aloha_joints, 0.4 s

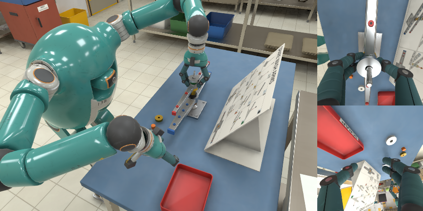R joints 78 80 -34 98 112 -79 -117, 538 -229 129, 14 55 -82, -91 39 11, 57, tips 0 -38 145, 12 36 146, -12 36 146. L joints 128 60 -85 98 -71 89 63, 505 118 136, 1 0 -100, 100 -3 1, 26, tips 0 22 144, 12 -22 146, -12 -21 145. Torso joints 398. Base. Camera 716 -601 663, -35 67 -66, 90 44 -4
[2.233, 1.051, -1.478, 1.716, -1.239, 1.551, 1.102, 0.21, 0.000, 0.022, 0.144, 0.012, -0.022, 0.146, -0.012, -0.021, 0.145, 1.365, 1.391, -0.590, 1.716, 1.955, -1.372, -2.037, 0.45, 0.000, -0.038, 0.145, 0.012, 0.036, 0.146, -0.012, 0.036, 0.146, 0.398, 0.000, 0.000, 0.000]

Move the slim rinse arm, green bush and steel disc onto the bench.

[2.247, 1.052, -1.483, 1.711, -1.229, 1.555, 1.098, 0.09, 0.000, 0.000, 0.135, 0.012, -0.006, 0.140, -0.012, -0.007, 0.141, 1.364, 1.393, -0.589, 1.718, 1.955, -1.372, -2.036, 0.46, 0.000, -0.038, 0.145, 0.012, 0.037, 0.146, -0.012, 0.037, 0.146, 0.398, 0.000, 0.000, 0.000]
